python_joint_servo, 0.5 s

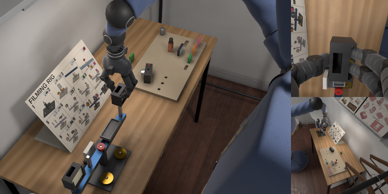R joints 121 20 -116 116 -65 19 -13, 649 -12 264, 0 0 -100, -96 -28 0, 28, tips 0 -26 175, 15 25 177, -15 25 178. Torso joints 713. Base. Camera 21 590 1156, 43 -52 -73, -77 -64 0
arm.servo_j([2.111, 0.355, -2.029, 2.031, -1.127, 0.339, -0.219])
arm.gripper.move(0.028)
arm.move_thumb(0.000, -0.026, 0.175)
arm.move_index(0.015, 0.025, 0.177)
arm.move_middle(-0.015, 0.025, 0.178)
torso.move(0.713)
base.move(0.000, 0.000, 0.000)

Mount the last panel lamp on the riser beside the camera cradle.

arm.servo_j([2.092, 0.336, -2.019, 2.032, -1.119, 0.325, -0.205])
arm.gripper.move(0.013)
arm.move_thumb(0.000, -0.009, 0.169)
arm.move_index(0.015, 0.010, 0.173)
arm.move_middle(-0.015, 0.010, 0.173)
